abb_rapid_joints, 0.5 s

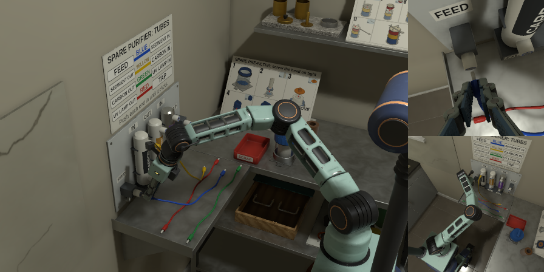R joints 38 64 84 88 98 -69 52, 681 61 122, 41 0 -91, -2 -100 -1, 14. Torso joints 323. Base. Camera -30 1148 1189, 36 -76 -54, -90 -43 0
MoveAbsJ [38.4,64.0,83.7,88.1,97.6,-69.3,52.4], vmax, fine, tool0;
g_MoveTo 13.6;
Set_torso [322.6];
Set_base [0.0,0.0,0.0];

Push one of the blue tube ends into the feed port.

MoveAbsJ [36.8,64.6,82.8,85.2,97.4,-69.3,51.0], vmax, fine, tool0;
g_MoveTo 0.0;
Set_base [0.1,0.0,0.0];
